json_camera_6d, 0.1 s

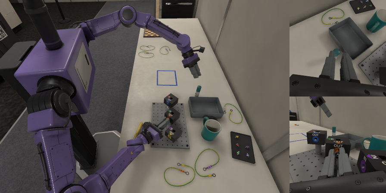R 113 129 798, 75 -50 44, 63 33 -70, 11. L 316 -129 909, 46 86 23, -74 51 -44, 17. Base. Camera 756, -3 -68 -73
{"right": {"position": [0.113, 0.129, 0.798], "rotation": [-0.205, -0.801, -0.562, 0.629, 0.332, -0.703], "gripper": 0.011}, "left": {"position": [0.316, -0.129, 0.909], "rotation": [0.490, -0.035, -0.871, -0.739, 0.513, -0.436], "gripper": 0.017}, "base": [0.000, 0.000, 0.000]}

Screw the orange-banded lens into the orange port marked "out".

{"right": {"position": [0.114, 0.126, 0.798], "rotation": [0.193, -0.468, -0.862, 0.635, 0.729, -0.254], "gripper": 0.008}, "left": {"position": [0.316, -0.129, 0.909], "rotation": [0.490, -0.036, -0.871, -0.739, 0.513, -0.437], "gripper": 0.017}, "base": [0.000, 0.000, 0.000]}
